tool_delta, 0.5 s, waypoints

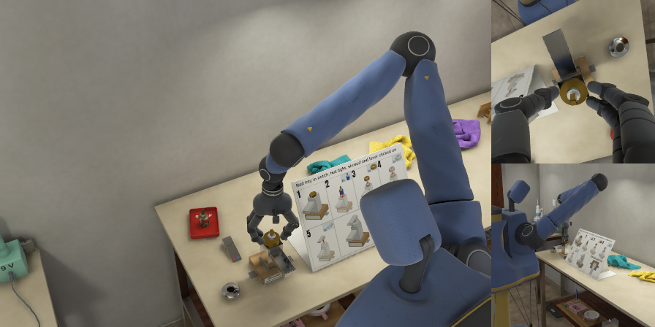R 56 1163 1053, 0 100 -1, -100 0 -3, 48, tips 0 -36 176, 15 34 177, -15 35 178. Camera 1316, -1 64 77, 100 2 0

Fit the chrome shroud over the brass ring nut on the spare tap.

R509511425500500499518t500491500i500509501m500509500
